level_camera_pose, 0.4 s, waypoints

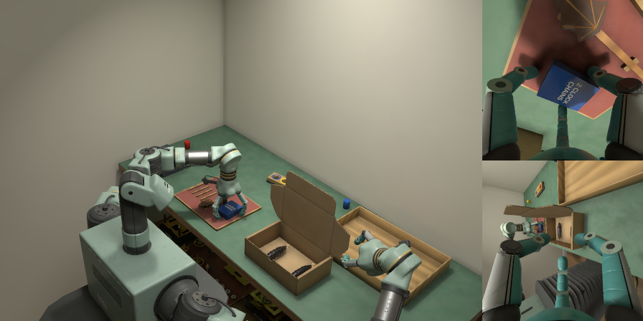R 343 974 1101, -21 58 79, -11 79 -60, 44, tips 0 -31 147, 26 15 147, -26 15 147. L -23 1188 1575, 0 100 0, -25 0 97, 87, tips 0 52 147, 44 -26 147, -45 -26 147. Base. Camera 2016, 1 52 85, 100 -2 0
R586744525479558579489579440044t500500500i500500500m500500500 L494797644500600500475500597087t500500500i500500500m500500500 B500500500

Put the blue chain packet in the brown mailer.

R586744525479558579489579439045t500501499m499500500 L494797644501600500475500597058t500483500i487508500m513508500
